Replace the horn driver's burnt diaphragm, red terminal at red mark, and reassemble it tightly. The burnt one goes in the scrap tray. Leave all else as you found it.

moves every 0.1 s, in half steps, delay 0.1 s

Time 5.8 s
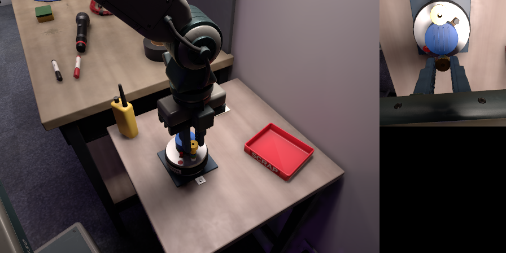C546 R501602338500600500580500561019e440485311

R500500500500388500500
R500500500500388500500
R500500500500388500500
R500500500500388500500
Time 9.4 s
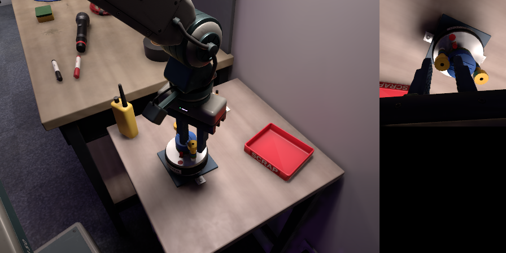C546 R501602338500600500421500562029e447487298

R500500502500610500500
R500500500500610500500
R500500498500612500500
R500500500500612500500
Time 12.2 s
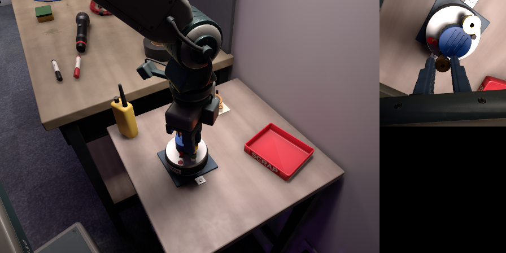C546 R501602338500600500530500596020e442485307

R502498500500388500500
R502498500500388500500
R502498502500390500500
R502498502502390500500
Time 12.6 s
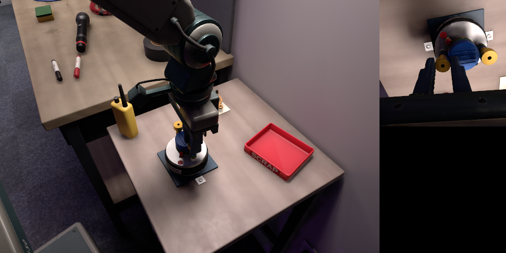C546 R501602338500600500450500587020e445486302

R502498502502388500500e518506466
R502498502502388500500
R502498502502388500500
R502498502502388500500
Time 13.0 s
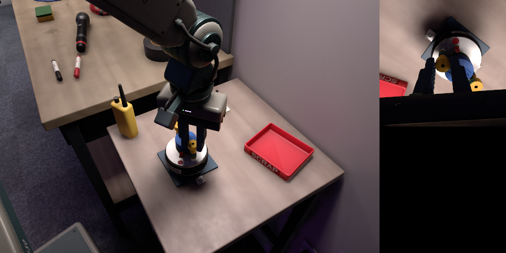C546 R501602338500600499403500523020e448487296

R500498502502388500500
R500498502502388500500
R500498502502388500500e521516460
R500498502502388500500
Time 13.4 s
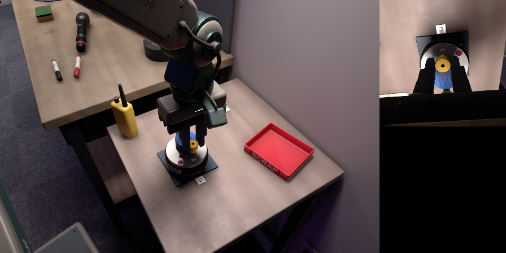C546 R501602338500600499417500444020e451489289

R500498502502390500500
R500498502502390500500
R500498500502396500500
R500498500502434500500
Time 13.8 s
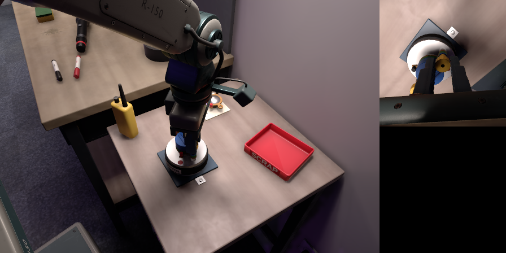C546 R501602338500600500484500401020e456493282

R500498500500474500500
hold
hold
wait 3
R498496498
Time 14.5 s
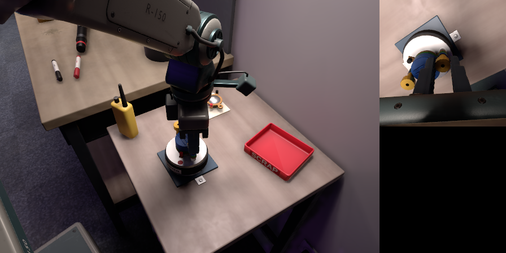C546 R501602338500600500504500400020e458495279

hold
hold
R500500500
hold
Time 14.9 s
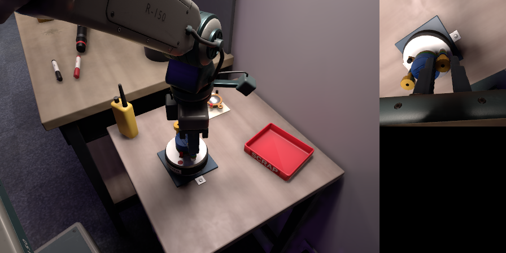C546 R501602338500600500504500400020e457495279

hold
hold
R498498498500546500510
R498496498500592500509
R498496498500612500500
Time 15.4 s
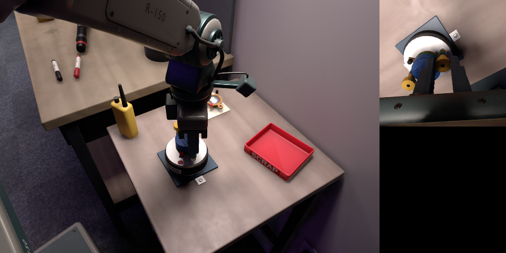C546 R501602338500600500492500400023e457494280

R500498500502612500500
R500500500500612500500
R500500500500612500500
R500500502500612500500
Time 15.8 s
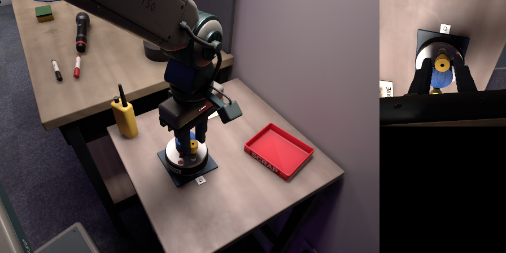C546 R501601338500600500421500438029e452489288

R500500500500612502500
R500500500500610500500e487492525
R500500500500610500500
R500500500500612500500
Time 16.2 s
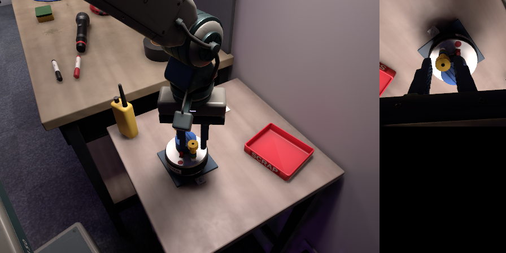C546 R501601338500600500401500515029e448487295

R500500500500612500500
R500500500500612500500
R500500500500612502500
R500500500500610502500
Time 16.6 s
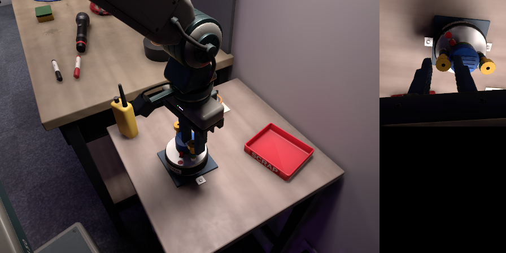C546 R501602338500600500444500583029e445486301

R500500500500610500500
R500500500500612500500
R500500500500612500500
R500500500500612500500e489500521
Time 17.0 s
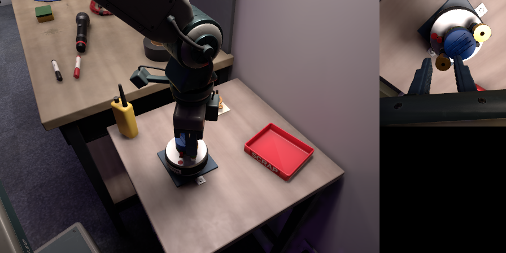C546 R501601338500600500522500597029e442485307

R498500500500612500500
R500500500500612500500
R500500500500610502500
R500500500500610502500
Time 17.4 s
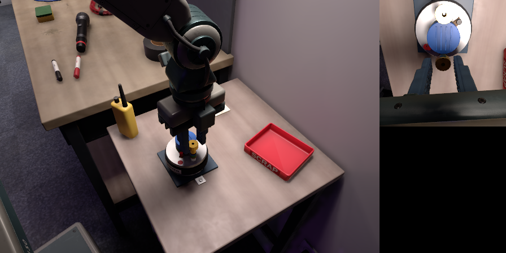C546 R501601338500600500587500550029e440485312

R500500500500612500500
R500500500498612500500
R500500500500604500500
R500500500500566500500
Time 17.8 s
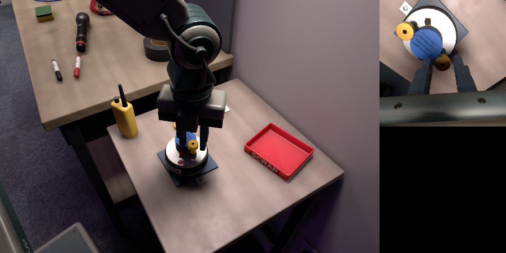C546 R501601338500600500596500471029e437486318

hold
R500500500500504500500
hold
hold
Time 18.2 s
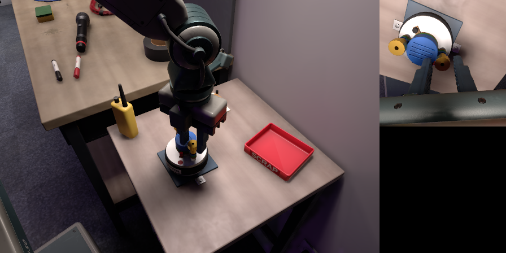C546 R501601338500600500583500444029e436486320

hold
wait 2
Re505500495
R502500500
R502500500
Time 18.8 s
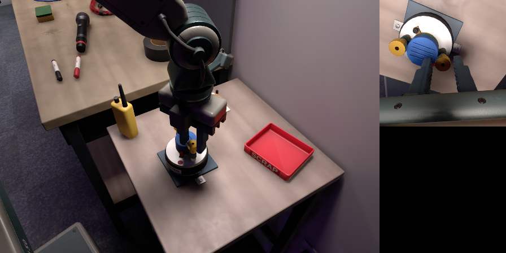C546 R501602338500600500583500444029e436486319

hold
hold
R500500500500454500471
R500500500500408500500
R500500498500390500500
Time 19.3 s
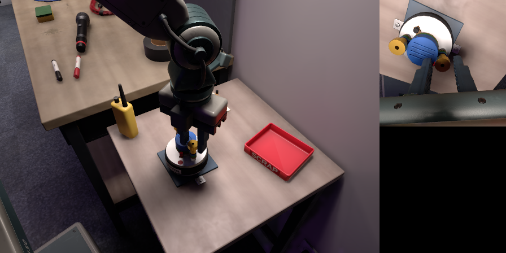C546 R501602338500600500589500455024e437486319

R500500498500388500500
R500500498500388498500
R500500498500388498500
R500498500500388500500
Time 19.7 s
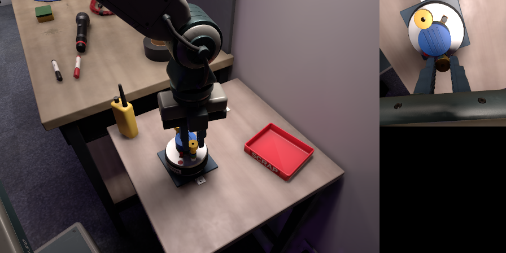C546 R501602338500600500594500534019e439485313

R500498500500388500500e514500467
R502498500500388500500
R502498500500388500500
R502498500500390500500
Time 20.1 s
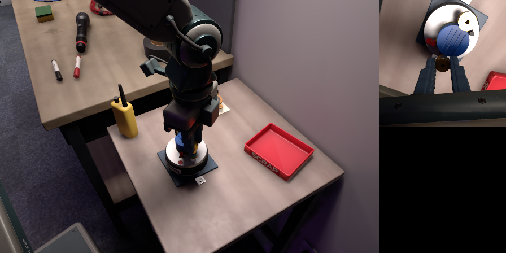C546 R501602338500600500539500592019e442485307

R502498500502390500500
R502498500502388500500
R502498500502388500500
R502498500502388500500
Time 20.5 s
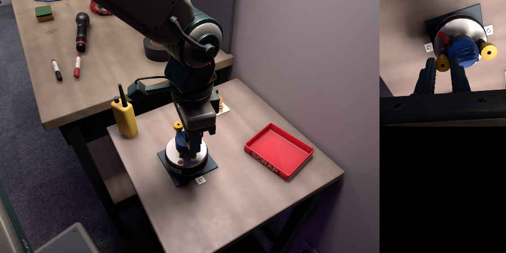C546 R501602338500600500460500591019e445486302

R502498500502388500500
R502498500502388500500e518508466
R502498500502390500500
R500498500502390500500
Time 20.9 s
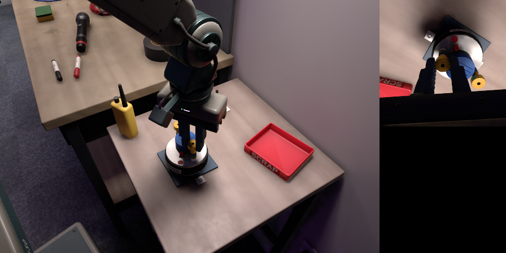C546 R501602338500600500405500532019e448487296

R500498500502388500500
R500498500500388500500
R500498500500388500500e521516462
R500498500500388500500
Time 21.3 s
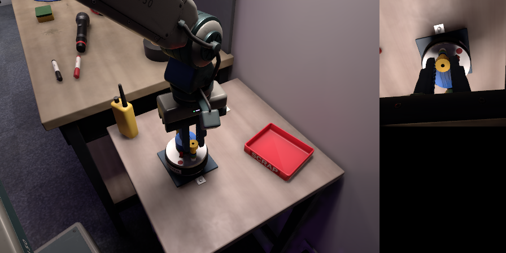C546 R501602338500600500412500453019e451489290

R500498500502388500500
R500498500500388500500
R500498500500396500500
R500498500502434500500
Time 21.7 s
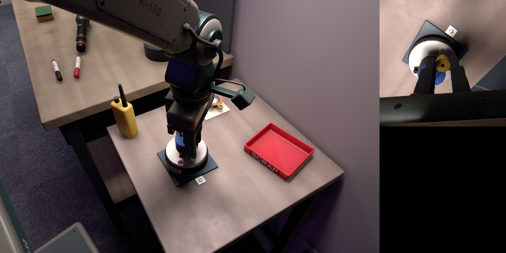C546 R501602338500600500475500403019e456493282

hold
R500498500500496500500
hold
hold
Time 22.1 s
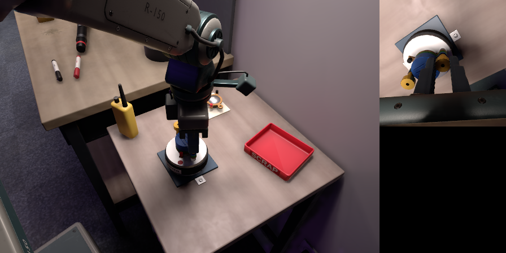C546 R501602338500600500504500400019e457495279

R500498500500546500511
R500498500500592500500
R500498500500612500500
R500500500500612500500
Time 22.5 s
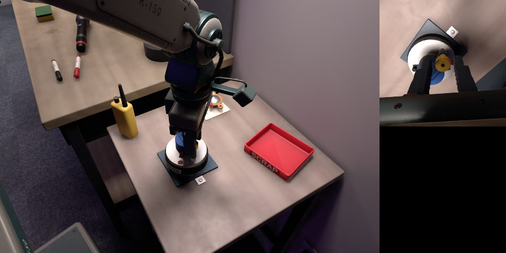C546 R501601338500600500462500407030e455493283

R500500500500612500500e483486528
R498500500500612500500
R500500498500612500500
R500500502500610500500
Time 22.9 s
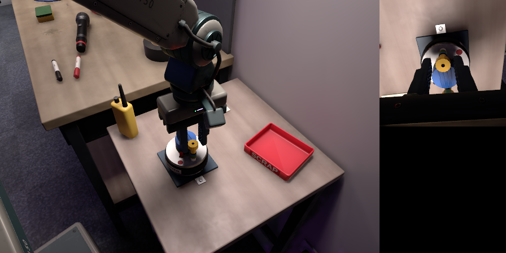C546 R501601338500600500406500465030e451489289

R500500500500610500500
R500500500500612500500
R500500500500612502500
R500500500500612502500
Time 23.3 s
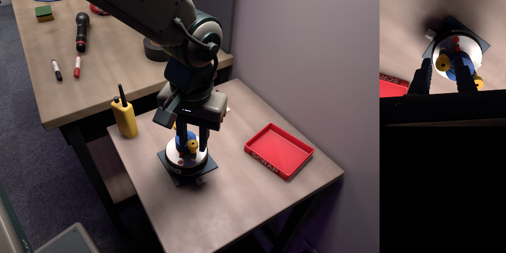C546 R501601338500600500411500545030e447487296

R500500500500612500500
R498500500500612500500
R500500500500610500500e489496521
R500500500500610500500
